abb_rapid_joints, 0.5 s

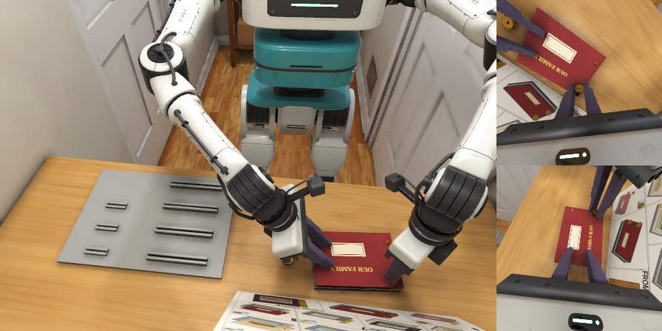R joints 80 13 -94 55 117 -58 -62, 576 44 43, -2 58 -82, 100 4 0, 34. L joints 94 18 -116 54 -71 73 76, 605 181 42, 0 0 -100, -70 72 0, 21. Torso joints 373. Base. Camera 902 -75 686, -65 -7 -76, -8 100 -2
T_ROB_R: MoveAbsJ [79.9,12.7,-94.2,54.5,116.7,-58.4,-61.6], vmax, fine, tool0;
T_ROB_R: g_MoveTo 33.6;
T_ROB_L: MoveAbsJ [94.4,17.6,-116.2,53.7,-71.4,73.0,76.5], vmax, fine, tool0;
T_ROB_L: g_MoveTo 20.7;
Set_torso [373.0];
Set_base [0.0,0.0,0.0];

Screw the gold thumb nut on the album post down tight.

T_ROB_R: MoveAbsJ [79.8,12.6,-94.3,54.4,116.6,-58.4,-61.5], vmax, fine, tool0;
T_ROB_L: MoveAbsJ [93.0,18.3,-112.8,53.7,-74.5,74.3,13.4], vmax, fine, tool0;
T_ROB_L: g_MoveTo 12.8;
Set_base [-0.1,0.1,0.0];
